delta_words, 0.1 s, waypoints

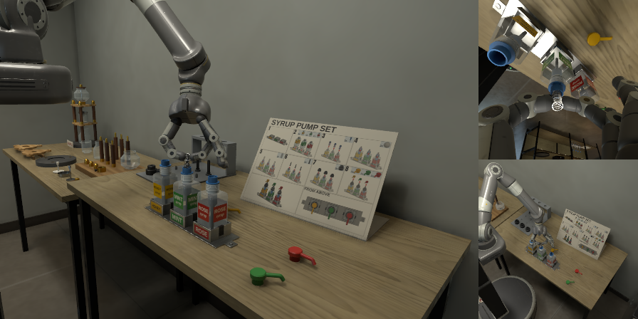R -130 206 836, 1 95 -32, 100 -3 -8, 10, tips 0 -19 157, 30 95 176, 0 14 159, -30 95 176. Base. Camera 381, 1 23 97, 100 -3 0

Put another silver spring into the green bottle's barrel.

R left 1 down 7 near 5 tipaway 10 tipright 1 close 10t500509495i500500500m500485492r500501500
